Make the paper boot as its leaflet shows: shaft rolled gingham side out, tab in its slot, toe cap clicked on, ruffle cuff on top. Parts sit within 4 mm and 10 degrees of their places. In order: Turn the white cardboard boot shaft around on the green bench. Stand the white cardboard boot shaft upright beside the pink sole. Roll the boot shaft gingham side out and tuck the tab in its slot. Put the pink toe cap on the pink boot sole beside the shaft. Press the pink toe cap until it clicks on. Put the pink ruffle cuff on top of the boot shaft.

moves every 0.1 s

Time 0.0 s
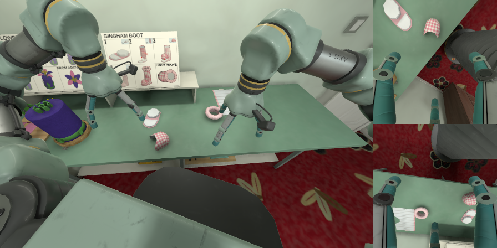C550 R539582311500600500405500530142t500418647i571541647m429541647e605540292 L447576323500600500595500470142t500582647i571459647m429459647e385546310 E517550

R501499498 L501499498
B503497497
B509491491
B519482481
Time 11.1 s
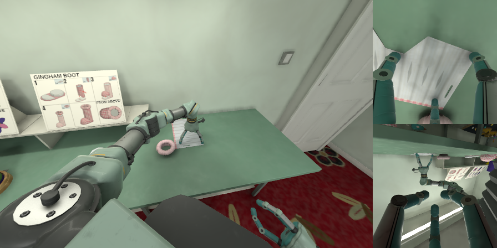C540 R566631286437500577433450445028t500478647i519511647m481511646e606623170 L510657395500600500586500450142t500582647i571459647m429459647e461587345 E530540

L504500495500498500500
L510501492500494500500
L521503485500489500500
L531503479500483500500
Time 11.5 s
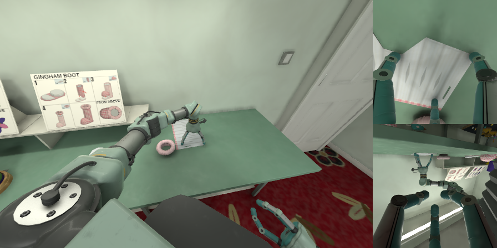C540 R566631286437500577433450445028t500478647i519511647m481511646e607623170 L513657393500600500589500453142t500582647i571459646m429459646e462587345 E530540

L539504473500479500500
L544503469500476500500
L546503468500475500500
L547503467500474500500m500502501
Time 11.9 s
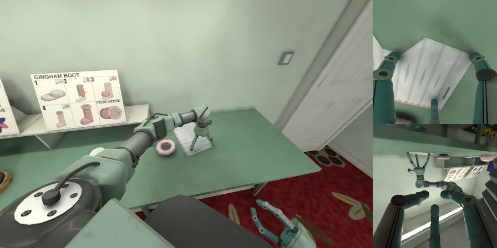C540 R567631286437500577433450445028t500478647i519511647m481511646e607623170 L526658385500600500597500478142t500582647i572458646m429457646e469589344 E530540

L546503468500473500500
L544503469500472500500i499502501m501503501
L541503470500472500500
L538503471500471500500
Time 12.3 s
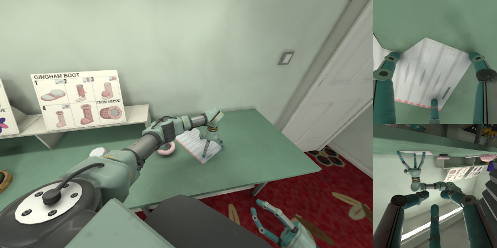C540 R567631286437500577433450445028t500478647i519511647m481511646e606623170 L540658376500600500600500506142t500582647i572459646m429458646e478591341 E530540

L533503473500471500500t500501500i498502501m501504501
L529503475500471500500
L525503477500471500500m500504501
L521503479500471500500
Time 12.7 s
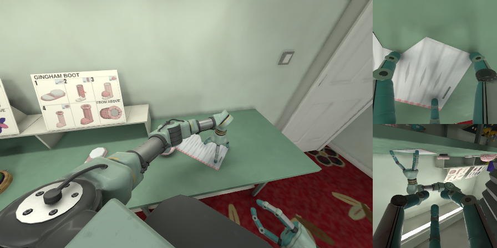C540 R566631286437500577433450445028t500478647i519511647m481511646e606623171 L549658370500600500594500535142t500583647i572459646m429459647e485593339 E530540

L518502481500471500500i497501501
L515502483500471500500
L513503485500471500500t500499500
L510503487500472500500
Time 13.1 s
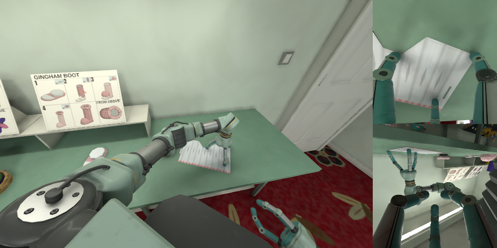C540 R566631286437500577433450445028t500478647i519511647m481511646e606623170 L553658365500600500582500557142t500583646i571460647m429460647e489594336 E530540

L508502488500472500500
L506502490500471500500m501502500
L505503491500471500500i497500501
L504503492500471500500t500498501i497499501
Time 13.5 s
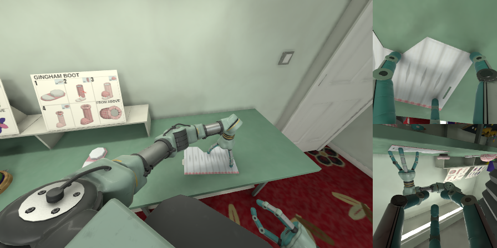C540 R566631286437500577433450445028t500478647i519511647m481511646e606623170 L556658362500600500562500578142t500583646i571460647m429460646e491596335 E530540

L503502492500471500500
L503502492500470500500
L503503492500470500500i497499501
L504503492500471500500t500498501
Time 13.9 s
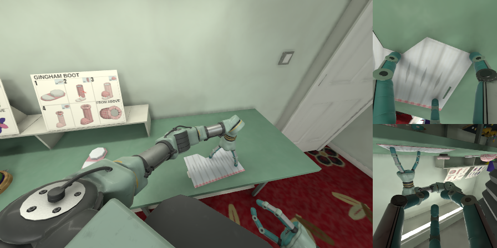C540 R566631286437500577433450445028t500478647i519511647m481511646e606623170 L558658360500600500533500594142t500583646i571460647m429459646e492597333 E530540

L504503492500471500500
L504502492500471500500i497499501
L505502492500470500500t500497501m502501502
L506503492500471500500
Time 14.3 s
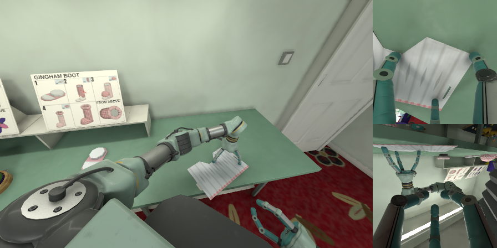C540 R566631286437500577433450445028t500478647i519511647m481511646e606623171 L560658358500600500505500600142t500582647i571459647m429459646e494598332 E530540

L506503492500471500500i497499501
L506503492500473500500t500498500
L504503493500477500500
L503503494500483500500
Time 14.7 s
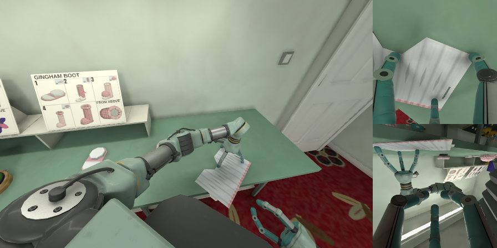C540 R566631286437500577433450445028t500478647i519511647m481511646e606623171 L562658357500600500481500598142t500581647i571459647m429458647e496598331 E530540

L501502496500489500500m501503501
hold
Lt500500501
Lm502504501
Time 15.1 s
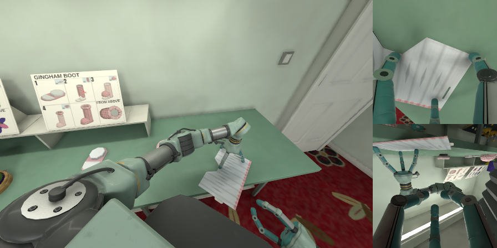C540 R566631286437500577433450445028t500478647i519511647m481511646e606623171 L563658356500600500473500596142t500581647i571459647m429458647e496598331 E530540

Lm502504500
hold
R499500500i499500500 L498501499t500496500i495502500m504503500
R499507500t500504499i494497498m505497498 L498494499t500488500i489506500m511506500e500493504
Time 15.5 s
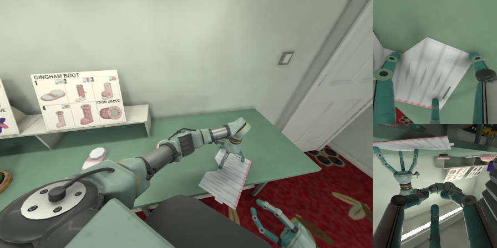C540 R566631286437500577433450445028t500478647i519511647m481511646e606623171 L563658356500600500472499596142t500581647i571459647m430461646e497598331 E530540

R499518500t500502500i498499500m502499500 L498484499m512506500e497485509
R499536500500499500500t500506498i493496497m507496497 L497467498500503499500t500489500i490506500m511506500e492472518
R498552500t500499501i501500501m499501501 L497451497500508497500t500494500i491506500m510505500e486460524
R497562502500498500500t500499501m499501501 L494443492501518493500t500495499i491506499m511506500e475455529
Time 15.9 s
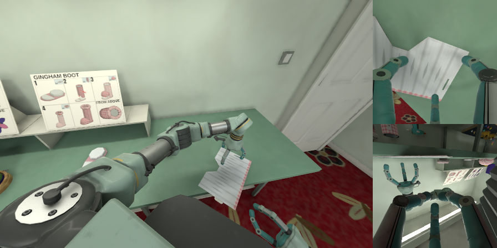C540 R566642286436500577433450444019t500482646i515508646m485509645e602626171 L562648355501600501476499597115t500567647i556467647m445468647e494592335 E530540

R494563505t500498501 L492442488502529490500t500495499i490506500m511506500e467455529
R490553510 L489445483502540486500t500494499i490506500m511506500e459465526
R486541514i501501500 L488448480503547484500t500492500i489506500m511506500e456472522
R486527515 L487450478505551483500t500491500i489506500m511506500e455482517
